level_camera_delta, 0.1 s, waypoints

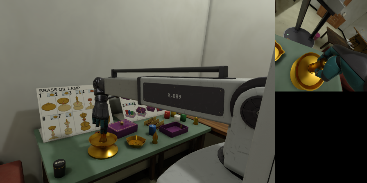R -145 377 764, -4 100 5, 23 6 -97, 25, tips 16 27 122, 24 66 123, 7 67 122, -8 29 71, -16 31 62. Base. Camera 493, 1 22 97, 100 -6 0

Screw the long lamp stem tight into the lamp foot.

R500500500500500500486t500512496i499492499m500496499r500499497l500500497 B500500500
